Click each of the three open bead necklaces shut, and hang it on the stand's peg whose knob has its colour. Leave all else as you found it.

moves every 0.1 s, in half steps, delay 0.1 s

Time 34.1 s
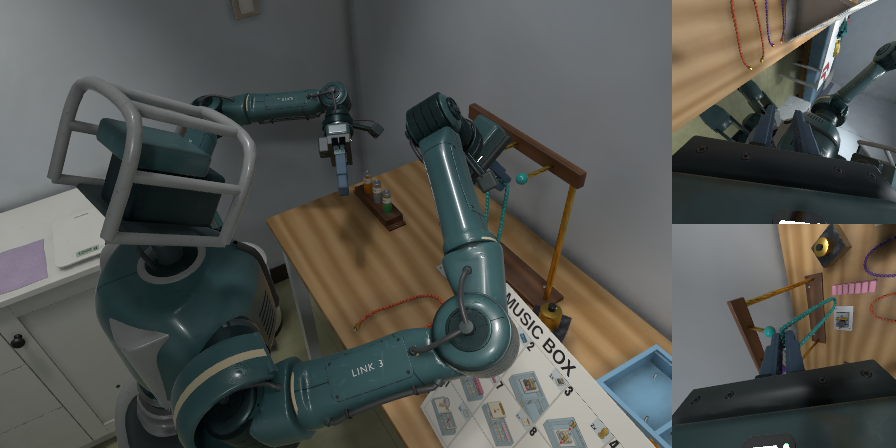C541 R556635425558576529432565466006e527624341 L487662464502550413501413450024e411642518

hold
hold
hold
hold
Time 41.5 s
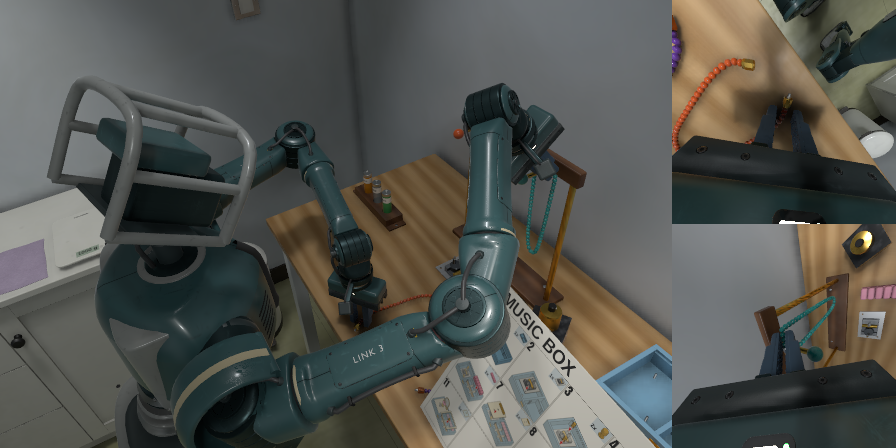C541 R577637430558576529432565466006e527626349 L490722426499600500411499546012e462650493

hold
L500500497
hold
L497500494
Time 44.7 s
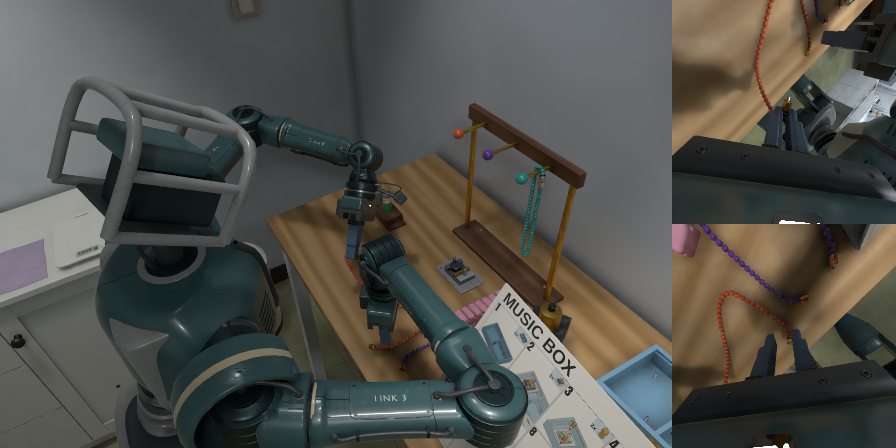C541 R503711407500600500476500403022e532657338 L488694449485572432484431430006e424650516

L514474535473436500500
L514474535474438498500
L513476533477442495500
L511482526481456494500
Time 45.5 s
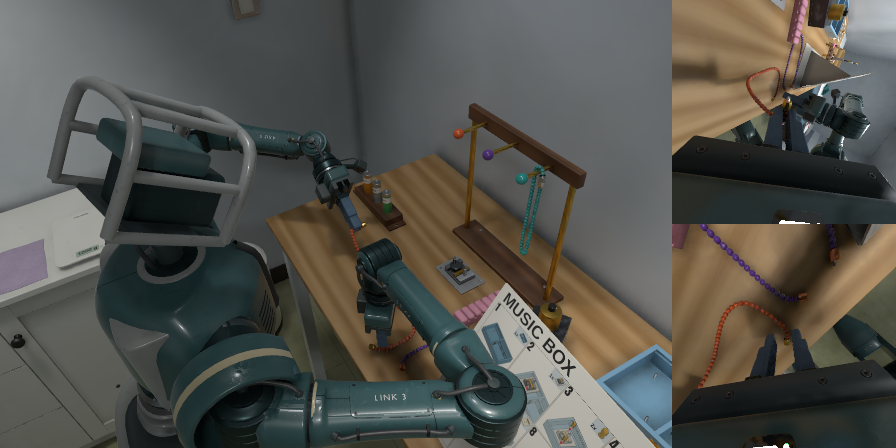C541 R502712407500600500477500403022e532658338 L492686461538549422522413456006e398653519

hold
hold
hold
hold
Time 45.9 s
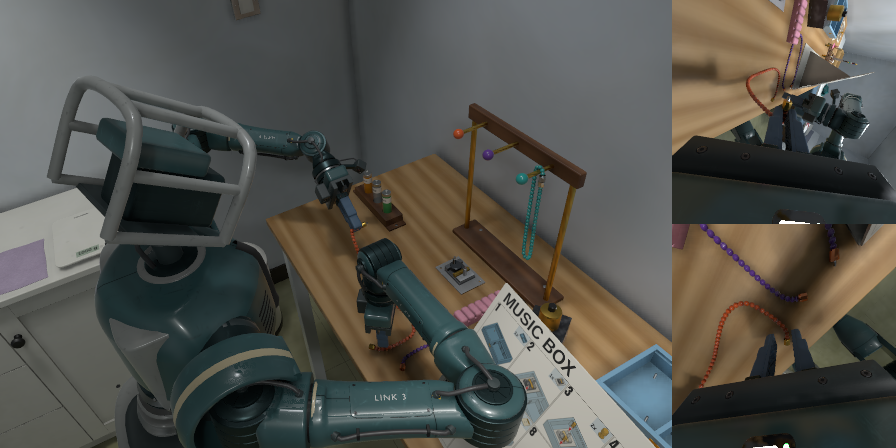C541 R502712407500600500477500403022e532658338 L492686461538550422522413455006e398653519

hold
hold
hold
hold
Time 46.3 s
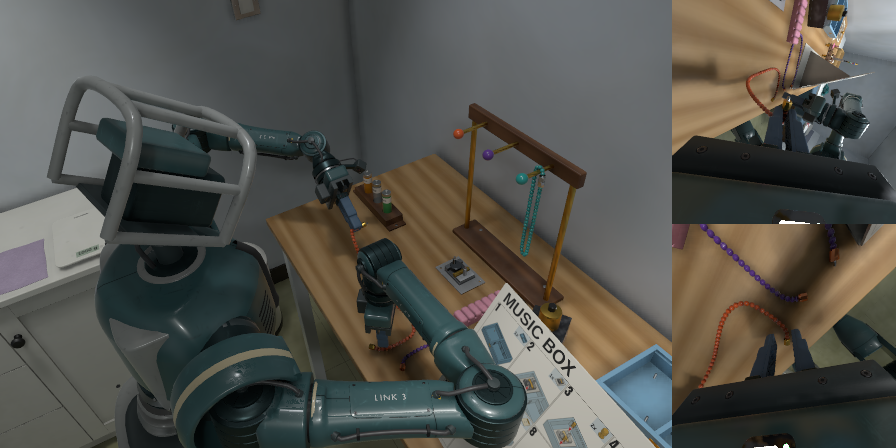C541 R502712407500600500477500403022e532658338 L492686461538550422522413455006e398653519

hold
R497514500500502500505
R494528500
R493538502499504499500
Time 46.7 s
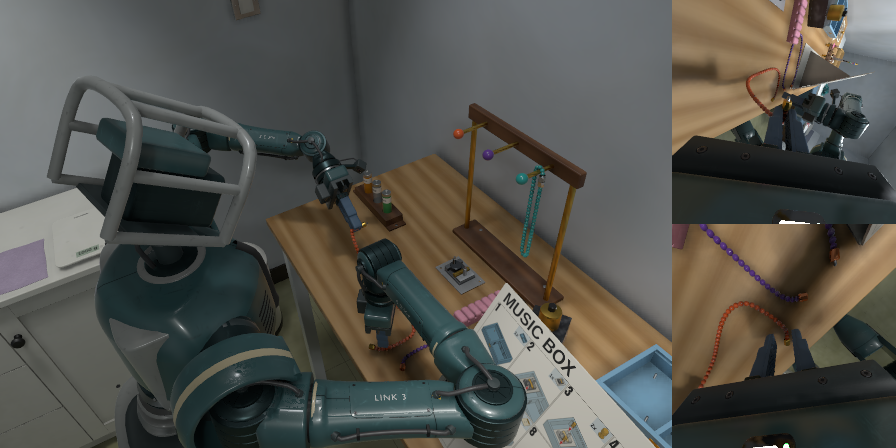C541 R502714407500600500476500403027e532659338 L492686461538550422522413455006e398653519

R492540500499504499500
R494530500
R497518500
R500508500
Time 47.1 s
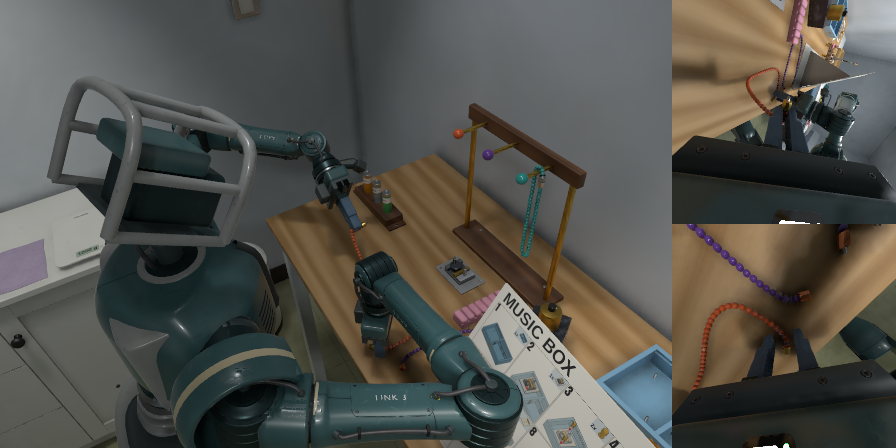C541 R500721407500600499474499403027e531663339 L492686461538550422522413455006e398653519

R500502500500500500482
hold
hold
hold
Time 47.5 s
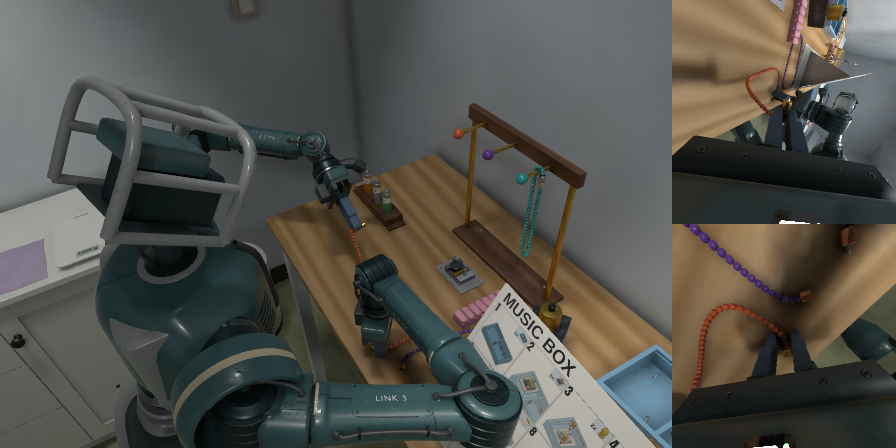C541 R500722407500600499474499403011e531663339 L492686461538550422522413455006e398653519

hold
hold
R496500502
R493500502
R490500502
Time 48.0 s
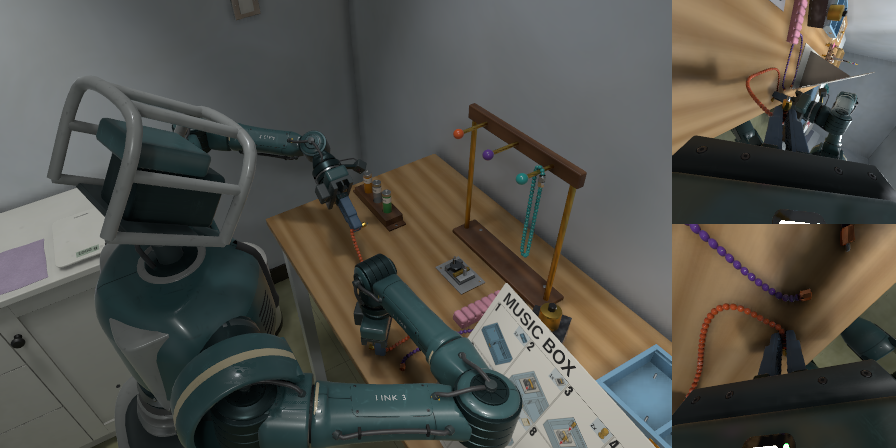C541 R500722407500600499474499403009e531663340 L492686461538550422522413455006e398653519

R490500502
R492500503
R493500502
R494500500500500500495
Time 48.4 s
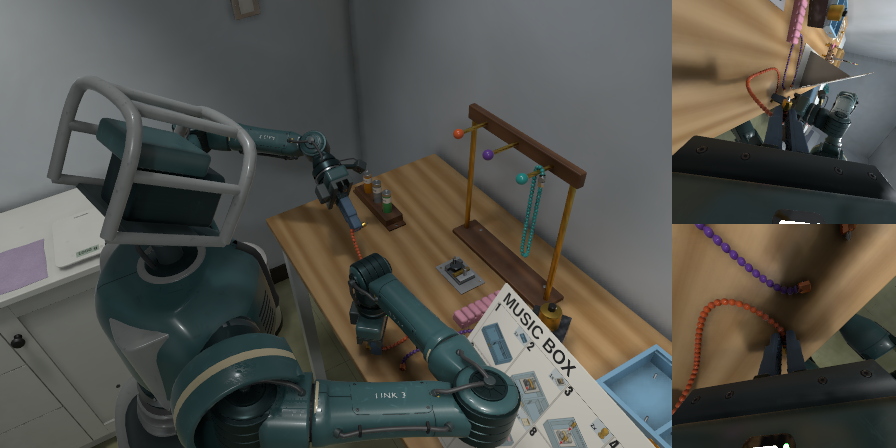C541 R498722408500600499474499403009e531663341 L492686461538550422522413455006e398653519

R496500502
R496500502
hold
hold
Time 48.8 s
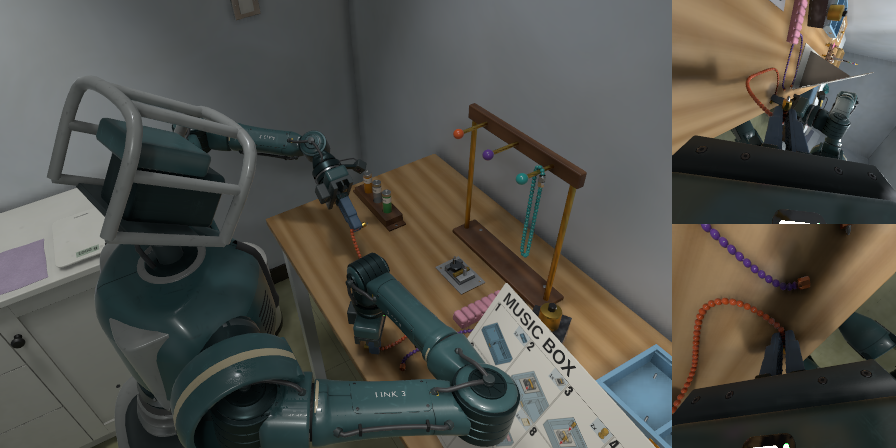C541 R497722408500600499474499403006e531663342 L492686461538550422522413455006e398653519

R500488503503500500500
R502474504507496498500
R505452510514490497500
R511434515522484496500
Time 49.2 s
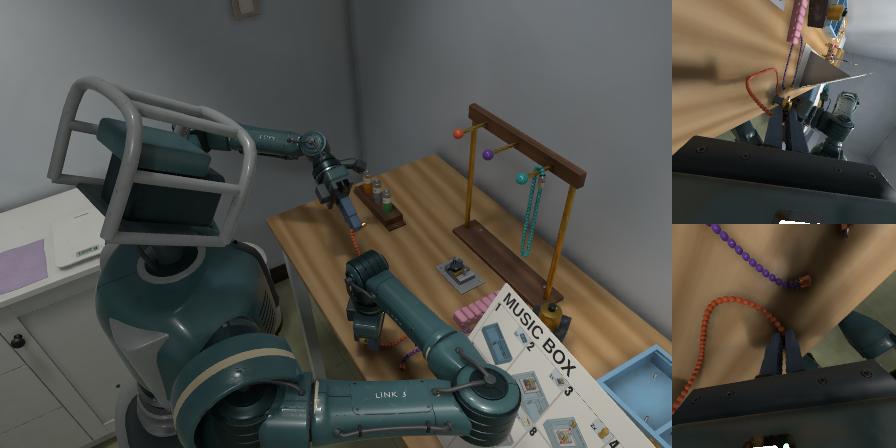C541 R497716409502600505478505403006e532661340 L492686461538550422522413455006e398653519

R520422526535476494500
R527414536548468495500 L500498497
R530408541555462499500 L501488484
R532406542561458501500 L500476465
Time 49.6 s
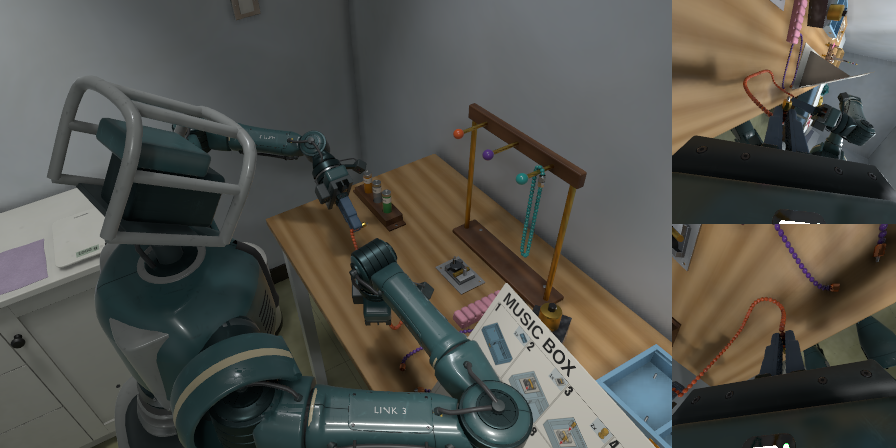C541 R502697416499593538500538407006e531657327 L492685459538550422522413455006e398653519

R529406543563458508500 L497458438
R527404541561458513500 L497442417
R523408540557462514500 L498436407e538468500
R520416540552466515500 L500440405e549458496
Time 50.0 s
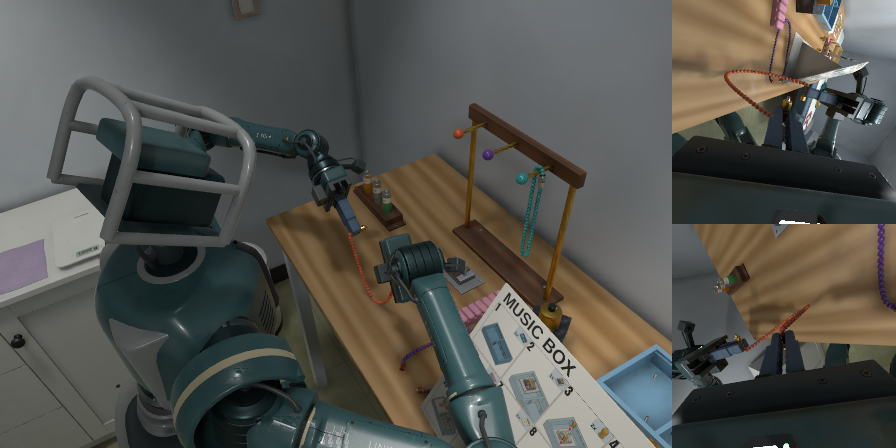C541 R508677425476566571520575437006e528662314 L492674443538550422522413455006e403649519

R506440541537474512500 L506456416
R493466540520484508500 L511474434
R490484534510492504500 L512488457
R491496522 L509496476
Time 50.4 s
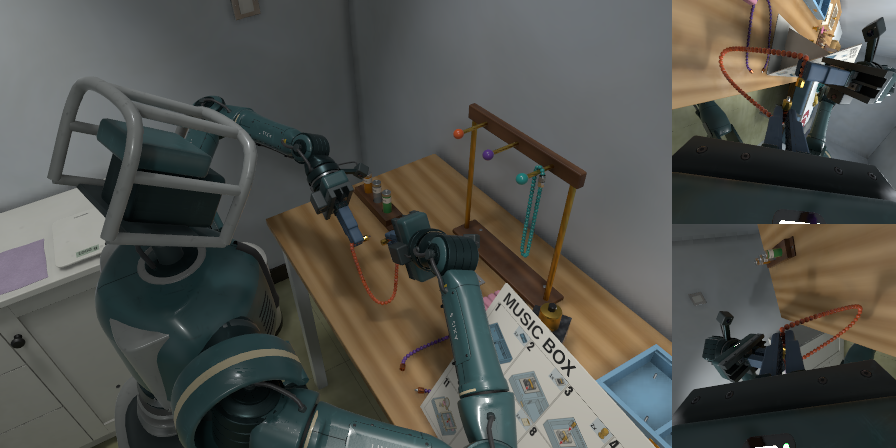C541 R508667433462550578522587455006e529667320 L494667428538550422522413455006e414642518

R493502510 L505498488
hold
L500500500
hold
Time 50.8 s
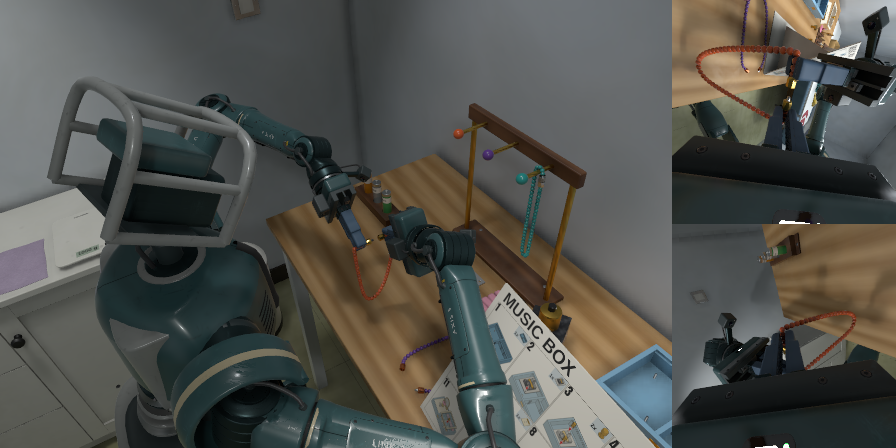C541 R508668434462550578522587455006e529667321 L495667427538550422522413455006e416641517

R500500500
hold
hold
hold
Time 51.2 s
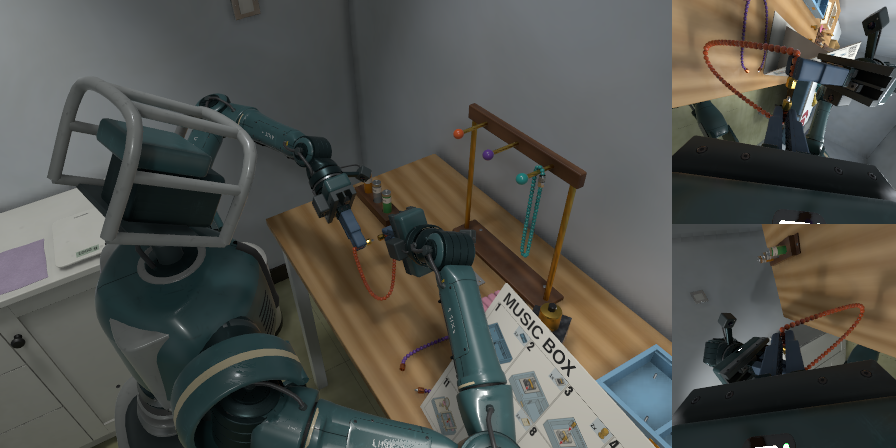C541 R508668434462550578522587455006e529667321 L495667426538550422522413455006e416641517

hold
hold
hold
hold
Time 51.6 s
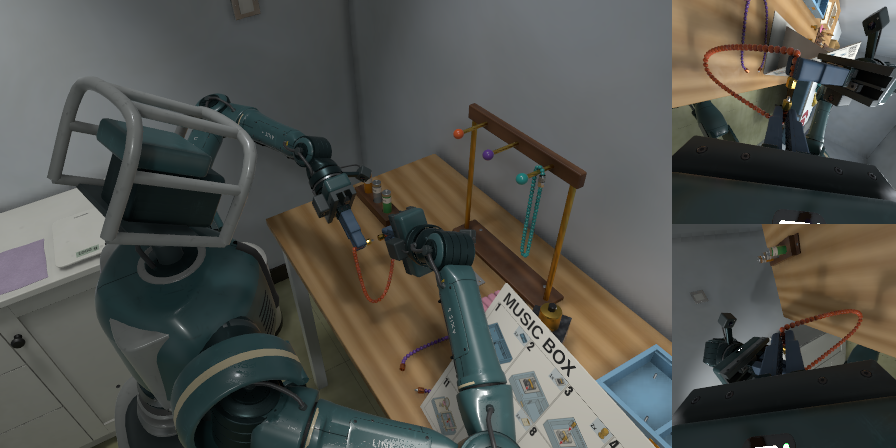C541 R508668434462550578522587455006e529667321 L495667427538550422522413455006e416641517

hold
hold
hold
hold
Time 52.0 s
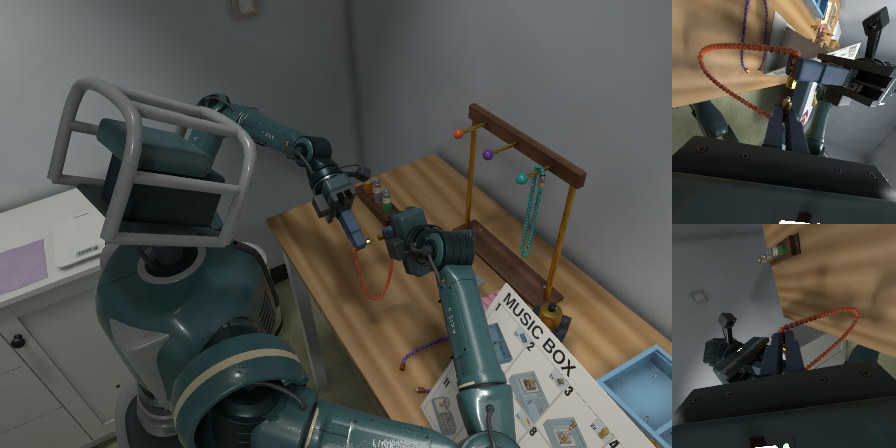C541 R508668434462550578522587455006e529667321 L495667427538550422522413455006e416641517

hold
hold
hold
hold
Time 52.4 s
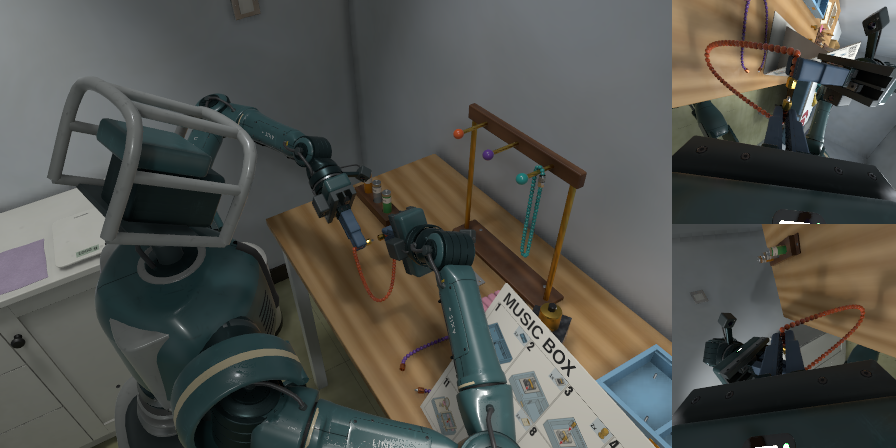C541 R508668434462550578522587455006e529667321 L495667427538550422522413455006e416641517

hold
hold
hold
hold
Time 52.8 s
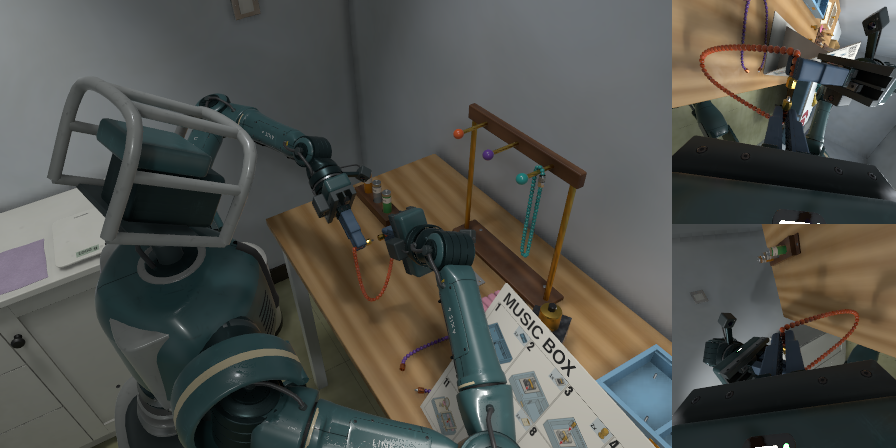C541 R508668434462550578522587455006e529667321 L495667427538550422522413455006e416641517

hold
hold
hold
hold
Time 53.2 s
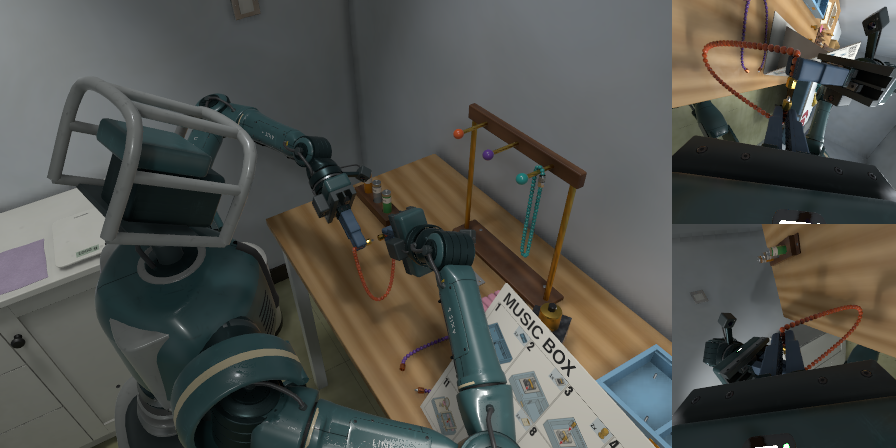C541 R508668434462550578522587455006e529667321 L495667427538550422522413455006e416641517

hold
hold
hold
hold
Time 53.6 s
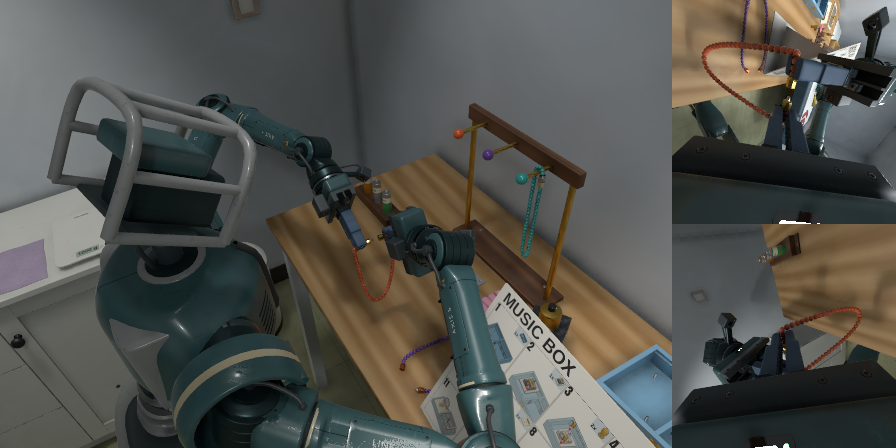C541 R508668434462550578522587455006e529667321 L495667427538550422522413455006e416641517

hold
hold
hold
hold
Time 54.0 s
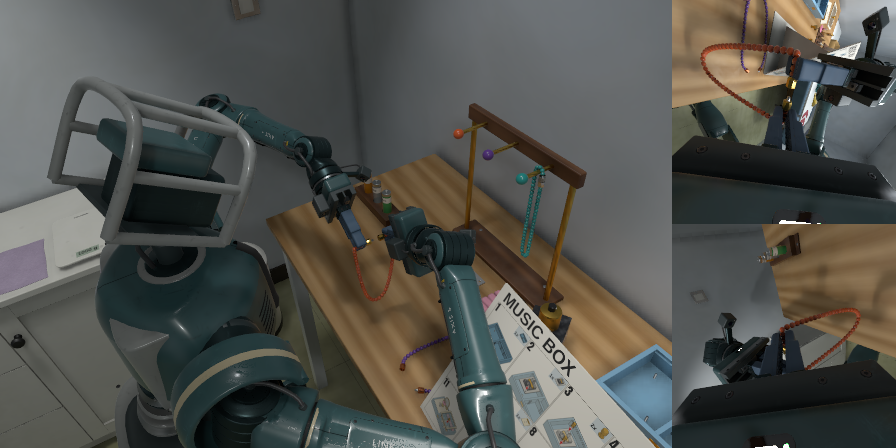C541 R508668434462550578522587455006e529667321 L495667427538550422522413455006e416641517

hold
hold
hold
hold
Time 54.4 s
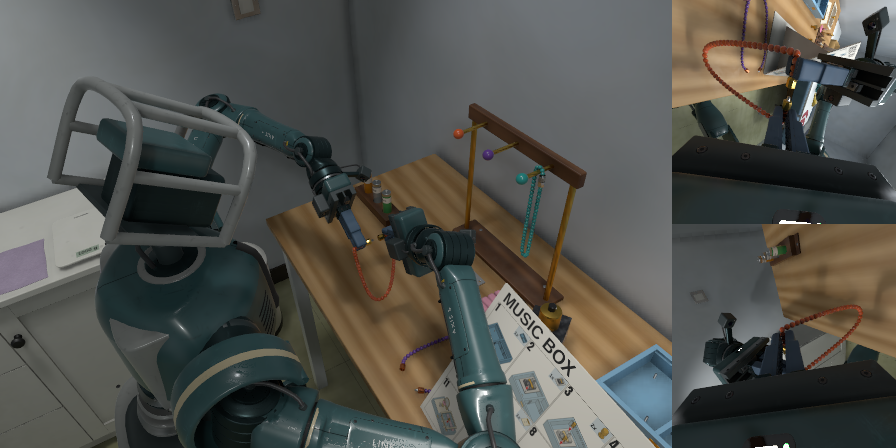C541 R508668434462550578522587455006e529667321 L495667427538550422522413455006e416641517

L507502504
L513502506
L512502505
L510500504
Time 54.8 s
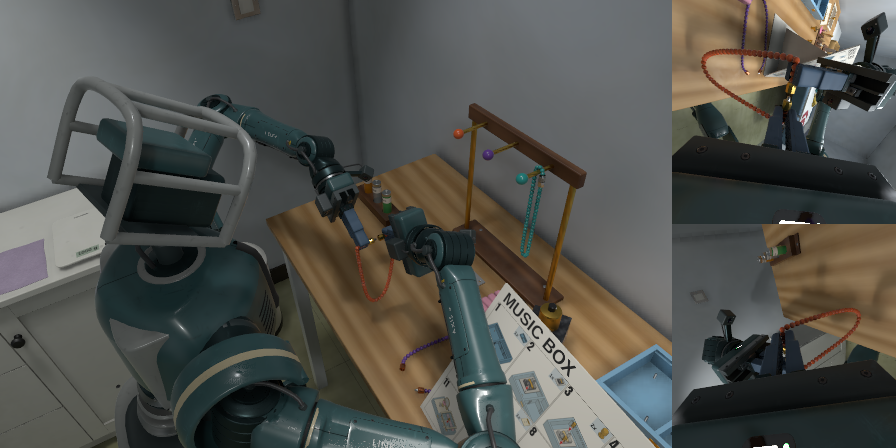C541 R508668434462550578522587455006e529667321 L496667427538550422522413455006e417642517

L509500502
L507500504
L512500508
L516500509
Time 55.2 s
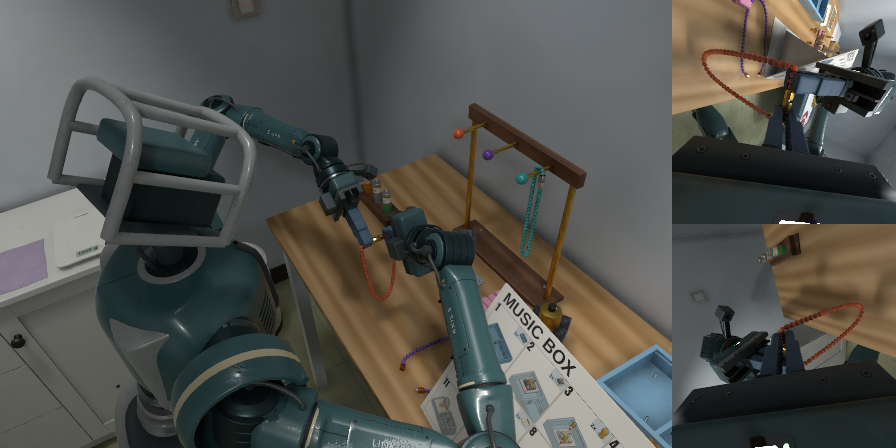C541 R508668434462550578522587455006e529667321 L498667428538550422522413455006e418642517

L519502509
L520500510
R490498499499498501500 L519500512
L519498512501496499500
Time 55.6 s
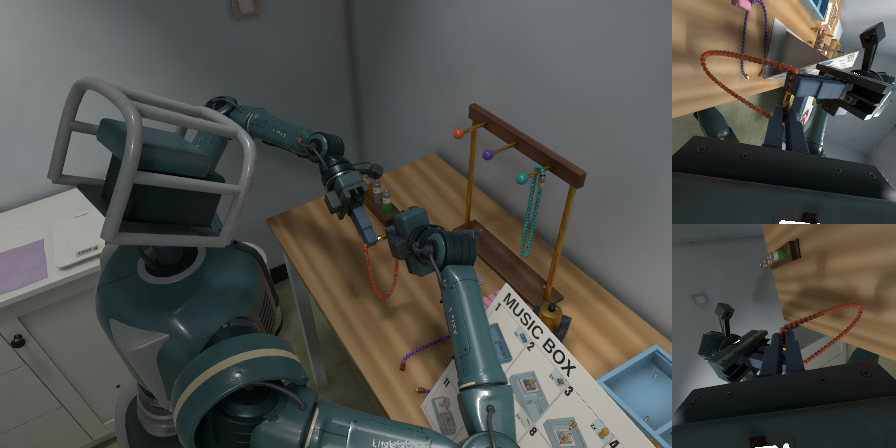C541 R509668435464550579522586455006e529667321 L500668429536550421522413455006e420643517

R484500496
L513498509
L504498504
L496498502
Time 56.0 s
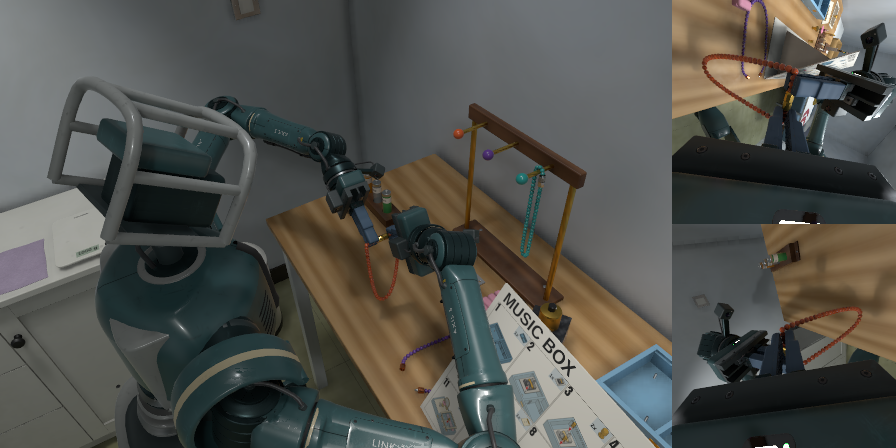C541 R509668435464550579522586455006e529667321 L500668429536550421522414455006e420643517

L489498498
L486500495
L490500496
hold
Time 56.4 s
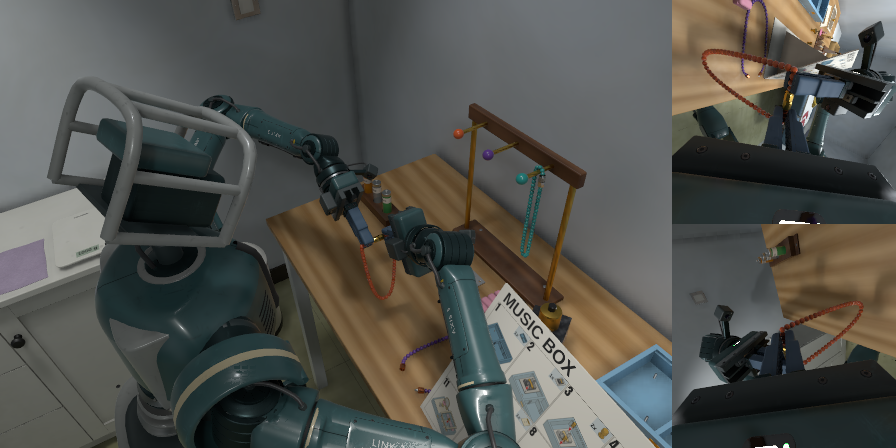C541 R507668434462550578522586455006e529667321 L498668428538550422522414455006e417642517

L499500499
hold
hold
hold
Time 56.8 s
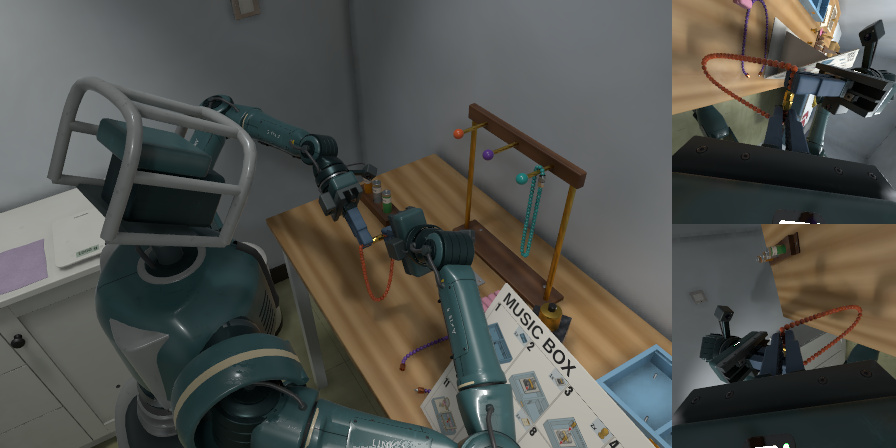C541 R507668434462550578522586455006e529667321 L498667428538550422522414455006e417642517

hold
hold
hold
hold
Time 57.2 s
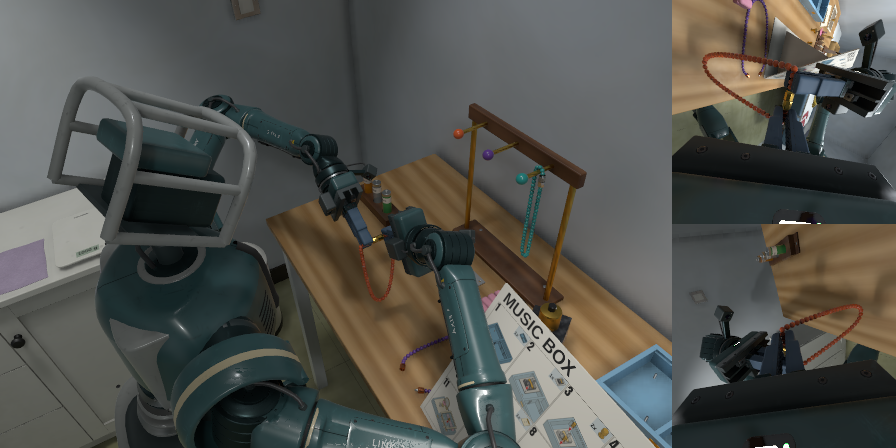C541 R507668434462550578522586455006e529667321 L498667428538550422522414455006e417642517

hold
hold
hold
hold
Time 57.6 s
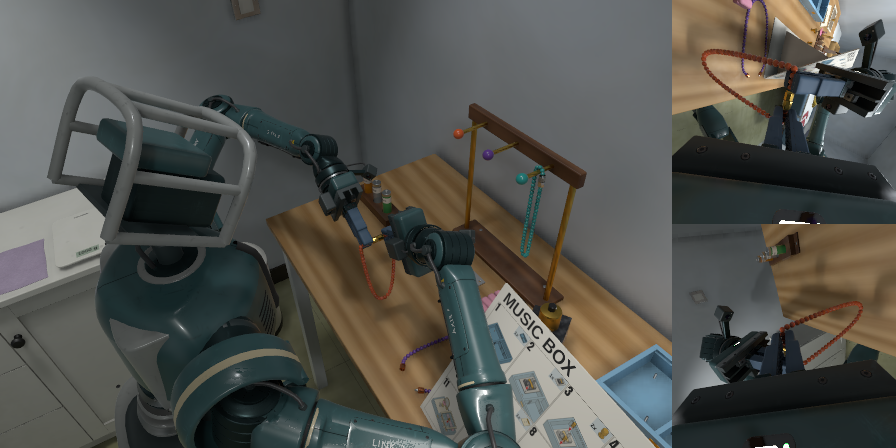C541 R507668434462550578522586455006e529667321 L498667428538550422522414455006e417642517

hold
hold
hold
hold
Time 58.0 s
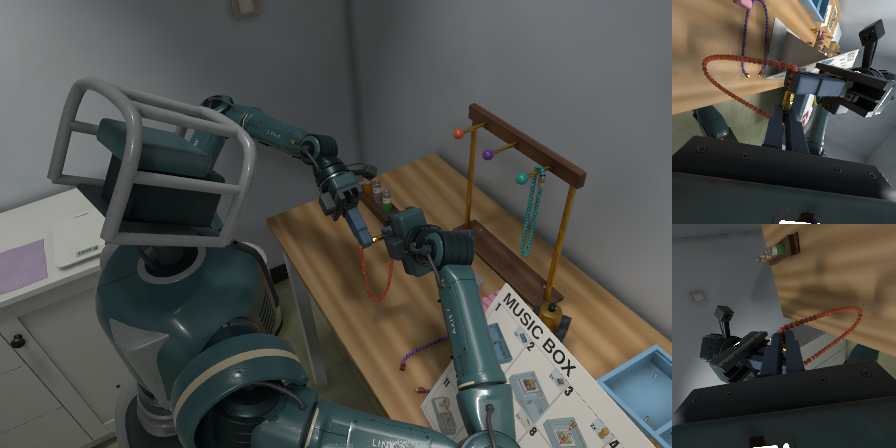C541 R507668434462550578522586455006e529667322 L498667428538550422522414455006e417642517

hold
hold
hold
hold
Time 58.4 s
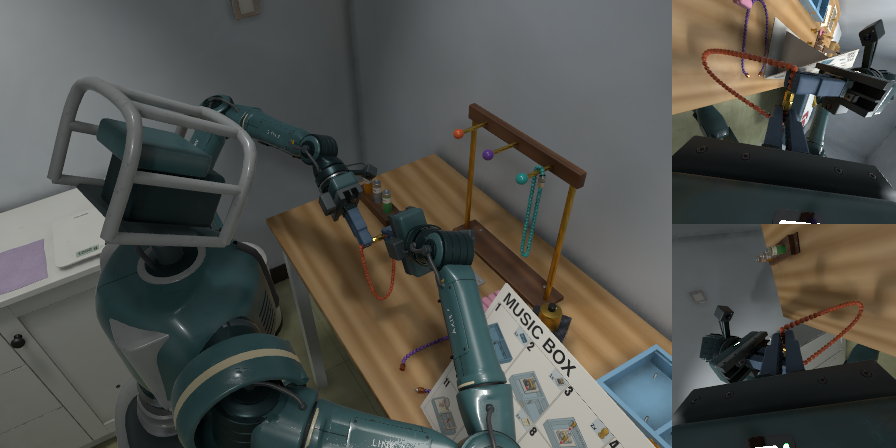C541 R507668434462550578522586455006e529667322 L498667428538550422522414455006e417642517

hold
hold
hold
hold
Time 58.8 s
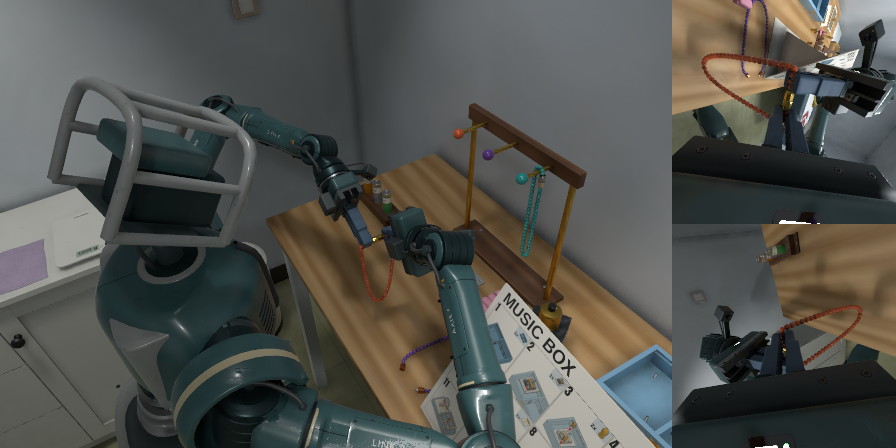C541 R507668434462550578522586455006e529667322 L498667428538550422522414455006e417642517

hold
hold
hold
hold
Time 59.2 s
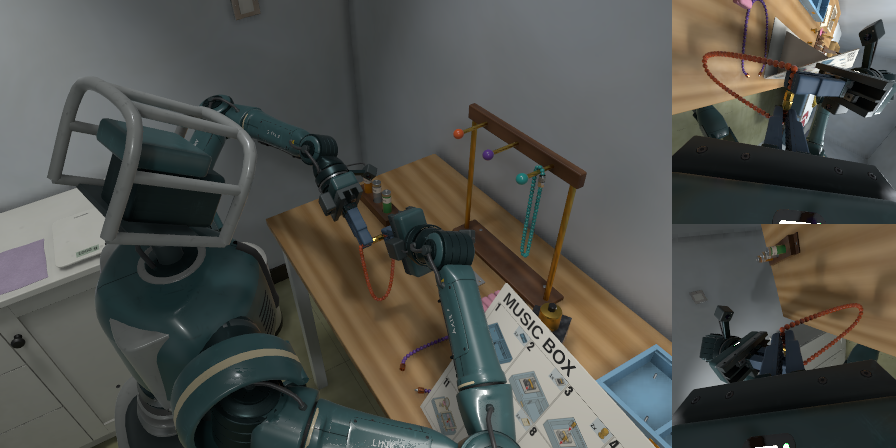C541 R507668434462550578522586455006e529667322 L498667428538550422522414455006e417642517

hold
hold
hold
hold
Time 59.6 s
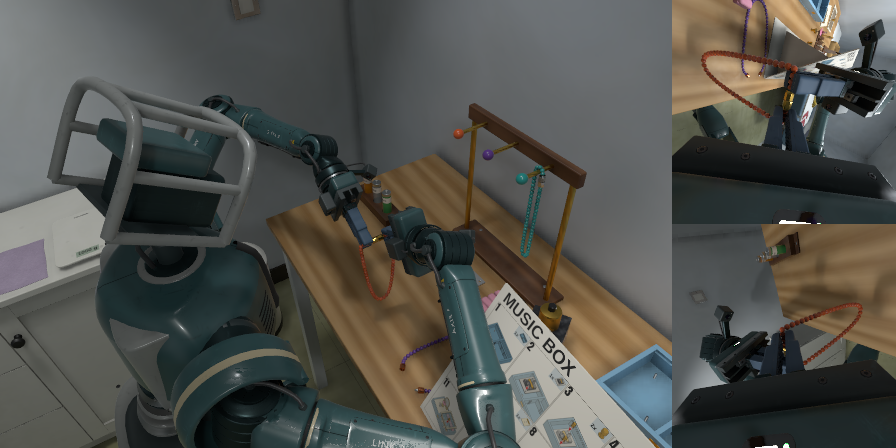C541 R507668434462550578522586455006e529667322 L498667428538550422522414455006e417642517

hold
R501500501500500500518
hold
hold
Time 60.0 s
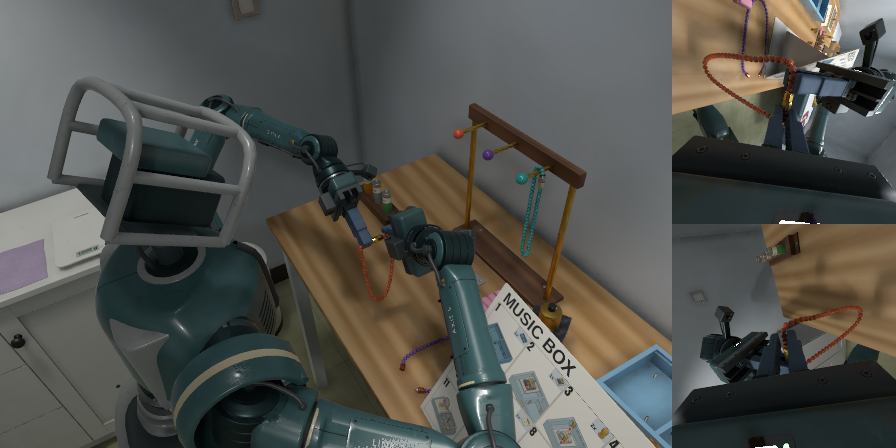C541 R507668434462550578522586455020e529667322 L497668428538550422522414455006e417642517

hold
R503496494
R506492487
R511486473e496484475
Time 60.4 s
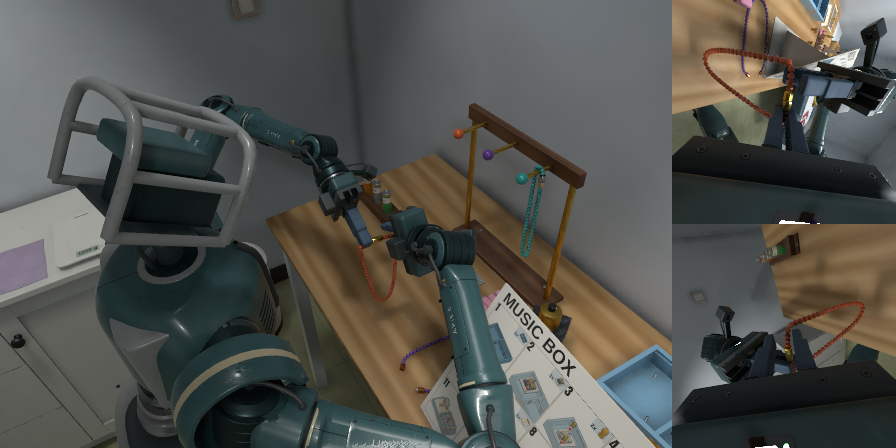C541 R508667433462550578522586455024e529667321 L497668428538550422522414455006e417642517

R519480455499500499500e492480461
R522482434493500496500e486484450 L501498501500498500500
R523492415485498492500e482484443 L509492505501492501500
R522506398480496490500e474476430 L516486512503484503500
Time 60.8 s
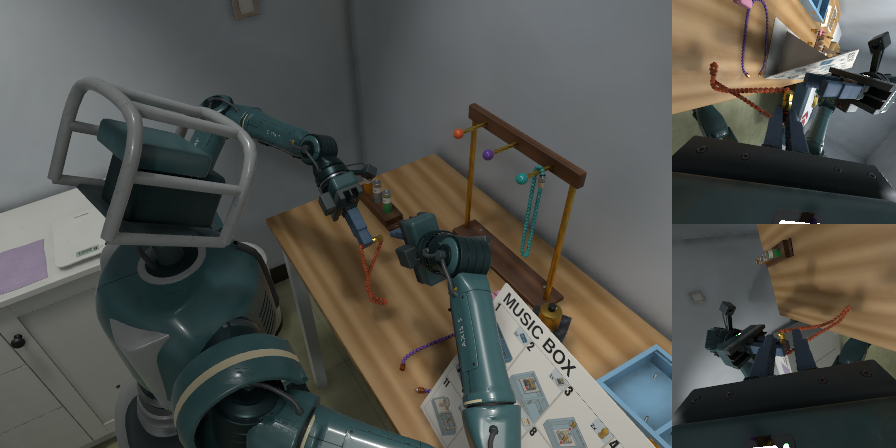C541 R513664419463556575525583450024e526663310 L498667429540551423524414455006e417641517

R519516387475496488500e467478427 L524482519506474503500
R517520380472496486500e463478431 L534474525507464504500
R518522379471494484500e460482434 L541468532507456507500
R521522376471494484500e454480434 L546462539507450507500
